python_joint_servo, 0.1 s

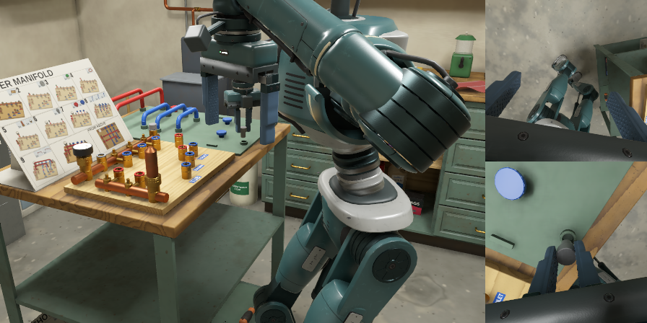R joints 80 125 -102 137 79 -72 91, 171 -451 924, 0 0 -100, -98 -20 0, 22. L joints 126 78 -85 129 -57 116 -86, 270 309 1186, 0 1 -100, 58 -82 0, 110. Torso joints 429. Base. Camera 340 953 1399, -11 -92 -39, -99 12 0
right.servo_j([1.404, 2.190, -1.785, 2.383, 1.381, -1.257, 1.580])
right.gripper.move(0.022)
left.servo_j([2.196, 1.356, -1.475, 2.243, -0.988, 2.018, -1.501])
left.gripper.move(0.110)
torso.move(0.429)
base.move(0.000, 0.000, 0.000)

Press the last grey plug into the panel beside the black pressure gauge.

right.servo_j([1.431, 2.142, -1.621, 2.402, 1.500, -1.400, 1.631])
right.gripper.move(0.012)
left.servo_j([2.200, 1.351, -1.473, 2.236, -0.984, 2.022, -1.500])
torso.move(0.427)
